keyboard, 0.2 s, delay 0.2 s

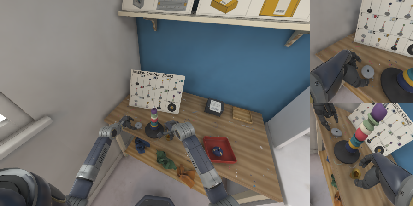R 89 637 371, 1 100 0, -23 0 97, 47, tips 15 16 124, 24 78 126, 6 78 126, -10 41 66, -22 39 59. L -146 662 465, 60 76 25, 39 -1 -92, 42, tips 14 -7 124, 15 -86 125, 6 -43 74, -10 -41 66, -21 -39 60. Base. Camera 706, 0 70 71, 100 0 0

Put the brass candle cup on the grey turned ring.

R> f13 L> d10 f15 w5 x5 thumb 1 -5 0 index 1 4 0
